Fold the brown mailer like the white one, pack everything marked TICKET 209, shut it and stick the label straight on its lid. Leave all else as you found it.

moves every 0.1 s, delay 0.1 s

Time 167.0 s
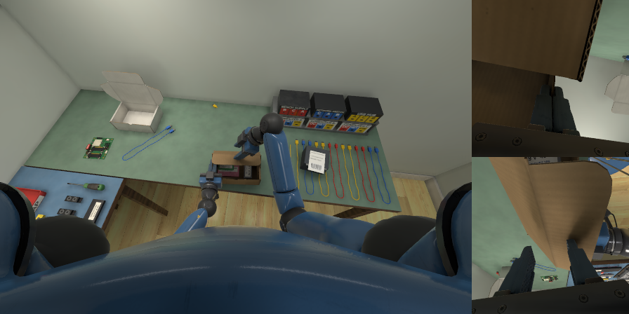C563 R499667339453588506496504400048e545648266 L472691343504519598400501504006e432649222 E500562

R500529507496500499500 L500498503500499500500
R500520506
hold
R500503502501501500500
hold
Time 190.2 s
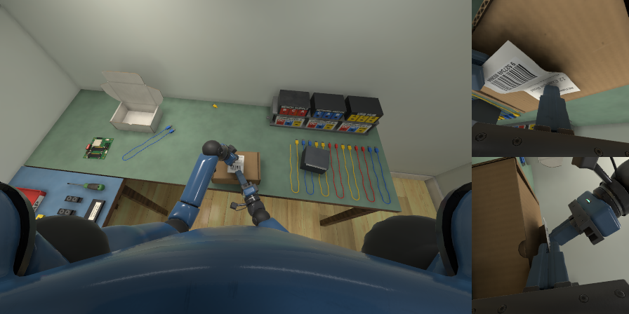C563 R500695331459501591500400501011e565649226 L499699352540586531439500579000e449650258 E500562

hold
hold
hold
hold
hold
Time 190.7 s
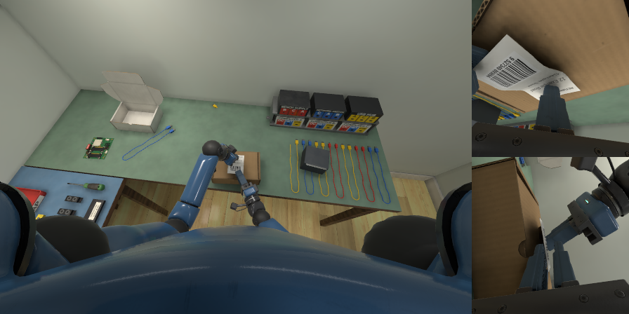C563 R500695330459500591500400500014e565649226 L499699352540586531439500579000e449650258 E500562

hold
R500501502
hold
R500500502
hold
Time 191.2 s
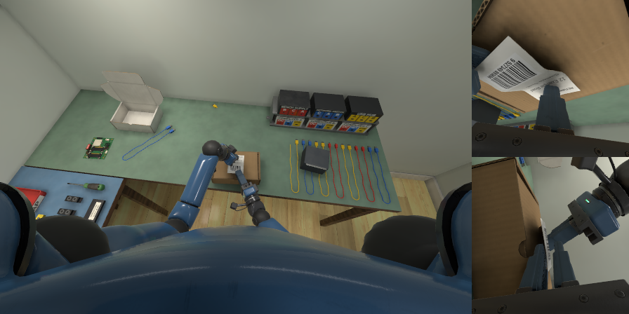C563 R500695331459500591500400500014e565649226 L499699352540586531439500579000e449650258 E500562

hold
R505500491
R510500481
R512500476
R510500479
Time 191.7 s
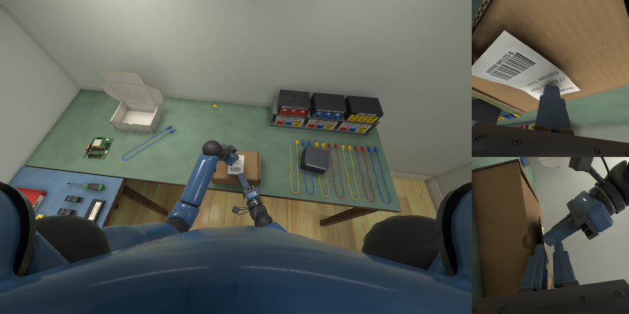C563 R503695325459500591500400500014e567648223 L499699352540586531439500579000e449650258 E500562

R506500488
hold
hold
hold
R505496489 L500498495
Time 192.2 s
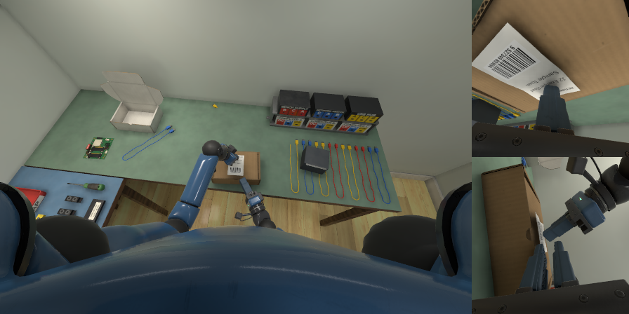C563 R505695321459500591500400500014e572647220 L499699352540586531439500579000e449650258 E500562

R510490477 L500494489
R512488473 L500494483
R512488473 L499500478
R511488474 L499505483
R510489478 L500508493
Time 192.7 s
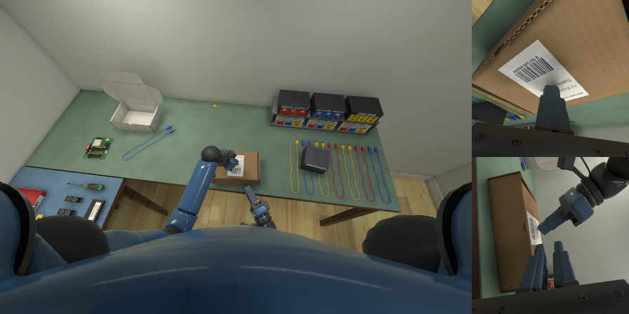C563 R511690308459501591500400501014e584642216 L498699344540587531439500579000e447651252 E500562

R506495488 L500506499
R502499497 L500503499
L500499495
L499494488
L499494481
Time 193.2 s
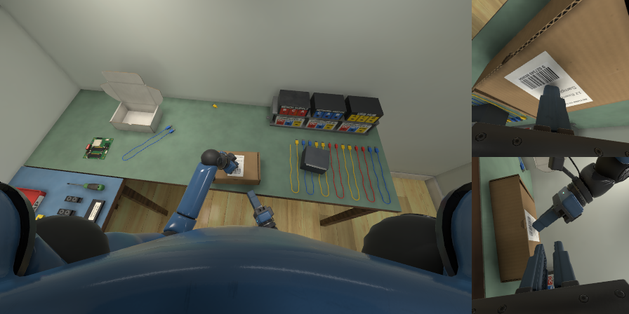C563 R513688303459501591500400501014e593639220 L498699341540586531439500579000e446651248 E500562

L499500478
L499506484
L500508492
L500506498
hold
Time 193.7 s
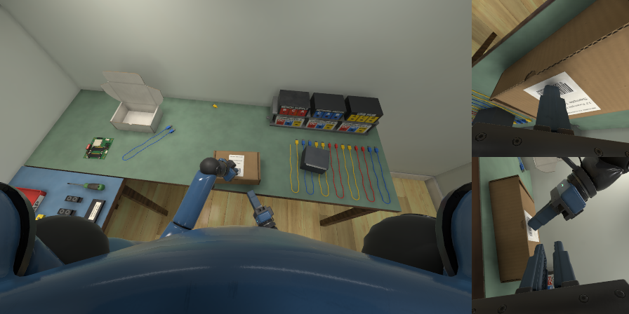C563 R513688304459500591500400500014e593639220 L498700333540586531439499579000e444652242 E500562

hold
R500500500500500500540 L499486498499500500540
R500500501500500500540 L496468496499500500540
R500500500500500500540 L490457493500500500540
R500500499500500500540 L485455488500500500540
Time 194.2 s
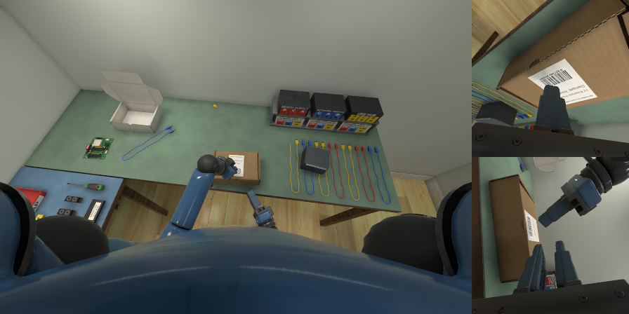C563 R513688303459500591500400500025e593639220 L497691332540587531439500579000e443652241 E500562

R500500499500500500528 L482455486500500500540
L483458487500500500540
L490474492500500500537
L497492498
R500500501
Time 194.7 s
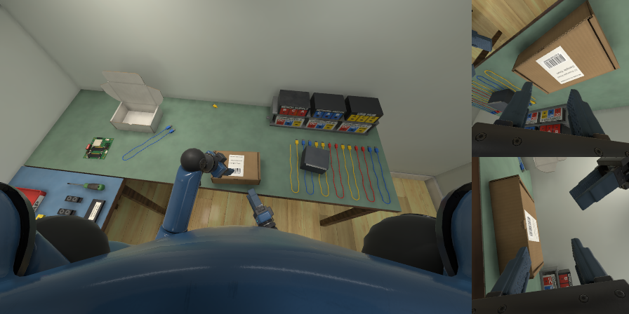C563 R513688303459500591500400500061e593639220 L489671326540586531439500579059e442652238 E500562

hold
hold
hold
hold
hold
L500500501
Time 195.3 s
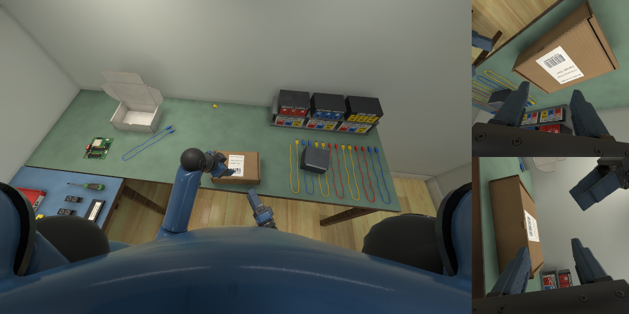C563 R513688304459500591500400500061e593639220 L489672326540586531439500579060e442652238 E500562

R500499499
hold
L500500500
hold
hold
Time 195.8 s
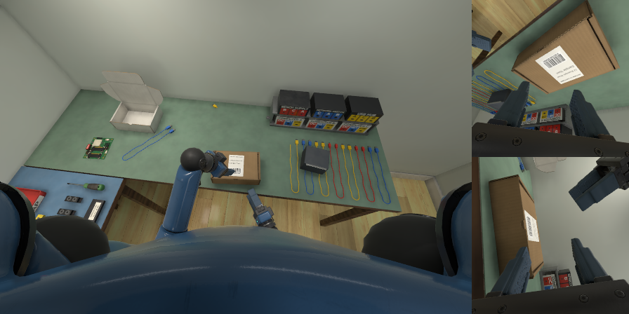C563 R513688303459500591500400500061e593639221 L489672326540586531439500579060e442652238 E500562

hold
hold
hold
hold
hold
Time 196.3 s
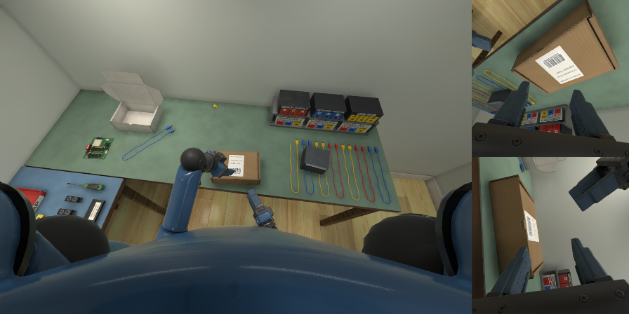C563 R513688303459500591500400500061e593639221 L489672326540586531439500579060e442652238 E500562

done
